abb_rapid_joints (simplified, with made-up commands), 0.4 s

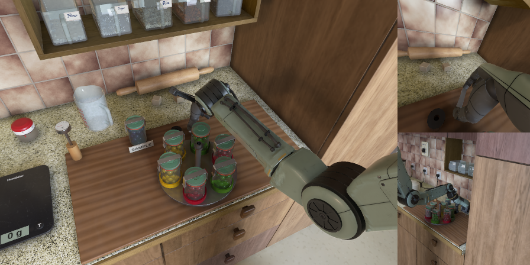R joints -5 18 76 -25 -60 69, 727 1 49, 25 19 -95, 62 -79 0, 36, tips 19 18 149, 20 94 150, 8 53 81, -13 49 72. Torso joints 844. Base. Camera 185 336 654, 58 -38 -73, -51 -86 4
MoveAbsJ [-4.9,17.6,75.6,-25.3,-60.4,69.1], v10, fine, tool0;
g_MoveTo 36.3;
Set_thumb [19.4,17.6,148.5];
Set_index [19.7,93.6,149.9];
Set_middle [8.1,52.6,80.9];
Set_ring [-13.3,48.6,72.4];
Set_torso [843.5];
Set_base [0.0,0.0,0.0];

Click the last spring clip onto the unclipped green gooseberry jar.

MoveAbsJ [-7.1,18.4,83.5,-28.2,-72.1,73.4], v150, fine, tool0;
g_MoveTo 21.5;
Set_thumb [20.9,44.1,143.6];
Set_index [22.8,66.7,144.9];
Set_middle [8.1,53.1,76.8];
Set_ring [-13.3,50.5,67.8];
Set_base [-0.1,0.0,0.0];
